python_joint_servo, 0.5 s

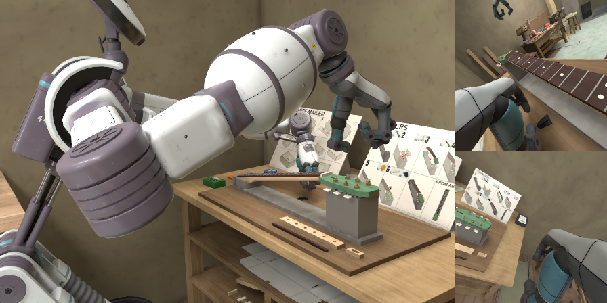R joints 148 99 -97 124 82 -78 28, 540 -514 346, 0 1 -100, 100 -3 0, 29, tips 24 24 134, 24 92 135, 9 54 93. L joints 99 38 -78 76 116 -69 -73, 782 112 50, -1 -10 -99, 18 98 -10, 15, tips 24 -33 133, 26 -83 135, 9 -54 92. Torso joints 426. Base. Camera -19 -1274 566, 33 92 -23, 94 -35 -4
right.servo_j([2.580, 1.724, -1.689, 2.166, 1.437, -1.367, 0.484])
right.gripper.move(0.029)
right.move_thumb(0.024, 0.024, 0.134)
right.move_index(0.024, 0.092, 0.135)
right.move_middle(0.009, 0.054, 0.093)
left.servo_j([1.724, 0.664, -1.365, 1.323, 2.021, -1.203, -1.273])
left.gripper.move(0.015)
left.move_thumb(0.024, -0.033, 0.133)
left.move_index(0.026, -0.083, 0.135)
left.move_middle(0.009, -0.054, 0.092)
torso.move(0.426)
base.move(0.000, 0.000, 0.000)

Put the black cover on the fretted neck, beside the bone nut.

right.servo_j([2.579, 1.723, -1.690, 2.164, 1.437, -1.366, 0.484])
left.servo_j([1.736, 0.684, -1.396, 1.379, 1.954, -1.160, -1.176])
left.gripper.move(0.021)
left.move_thumb(0.024, -0.029, 0.133)
left.move_index(0.026, -0.087, 0.135)
